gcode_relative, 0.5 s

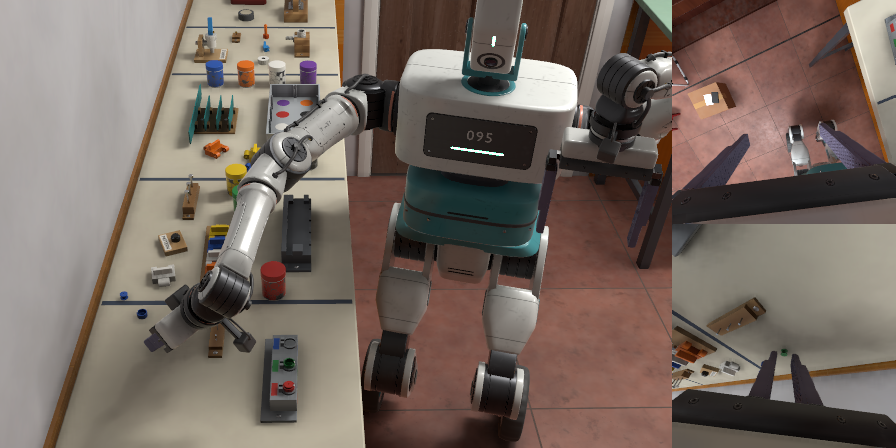R 584 -475 37, -24 -60 -76, 93 -37 0, 26. L 397 190 264, 0 0 -100, 0 -100 0, 128. Base. Camera 1429 26 1008, -77 -18 -61, -24 97 2

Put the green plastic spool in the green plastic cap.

T1 G91 G1 X-0.9 Y-3.0 Z-2.4 A2.8 B-1.1 C0.1 S25.8
